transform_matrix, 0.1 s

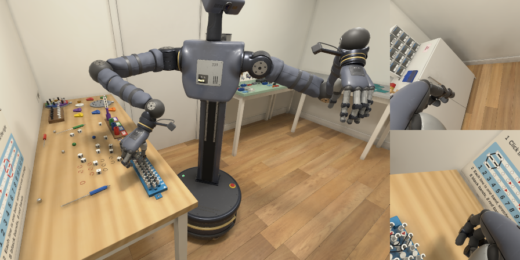R 535 -186 79, 3 -12 -99, 94 -33 7, 12, tips 17 28 106, 17 66 107, 6 43 74, -10 40 66, -21 39 60. L 390 459 320, 0 0 -100, -100 0 0, 96, tips 15 12 123, 21 -106 124, 4 -106 125, -13 -107 122, -28 -104 102. Base. Camera 1032 163 530, -86 -21 -47, -25 97 3
right matrix: 0.336 0.941 0.029 0.535 0.936 -0.330 -0.123 -0.186 -0.107 0.068 -0.992 0.079; gripper: 0.012; thumb: 0.017 0.028 0.106; index: 0.017 0.066 0.107; middle: 0.006 0.043 0.074; ring: -0.010 0.040 0.066; little: -0.021 0.039 0.060
left matrix: 0.000 -1.000 0.000 0.390 -1.000 0.000 -0.001 0.459 0.001 0.000 -1.000 0.320; gripper: 0.096; thumb: 0.015 0.012 0.123; index: 0.021 -0.106 0.124; middle: 0.004 -0.106 0.125; ring: -0.013 -0.107 0.122; little: -0.028 -0.104 0.102
base: 0.000 0.000 0.000

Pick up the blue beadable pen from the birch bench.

right matrix: 0.478 0.878 0.009 0.534 0.876 -0.476 -0.074 -0.193 -0.061 0.044 -0.997 0.083; little: -0.021 0.039 0.059
